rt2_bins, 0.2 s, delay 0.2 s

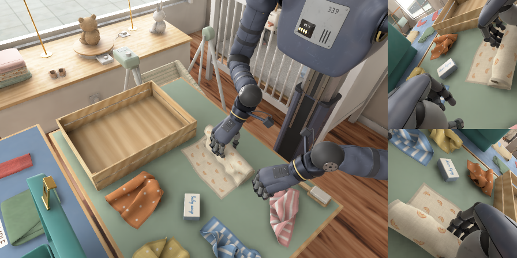R 374 -42 860, -11 1 -99, 99 -6 -11, 40, tips 16 11 125, 21 67 126, 3 65 126, -13 64 122, -28 60 109. L 423 159 907, 0 0 -100, -73 69 0, 13, tips 15 -27 124, 15 -67 125, 6 -43 74, -10 -40 66, -21 -39 59. Base. Camera 872 329 1604, -46 -51 -72, -76 65 3

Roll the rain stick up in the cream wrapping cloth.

0 130 127 128 131 149 128 190 128 128 128 128 128 128 128 128 128 128 128 128 128 128 128 128 128 128 128 128 128 222 128 128 128 128 128 128 128 128 128 128 128 128 128 128 128 128 128 128
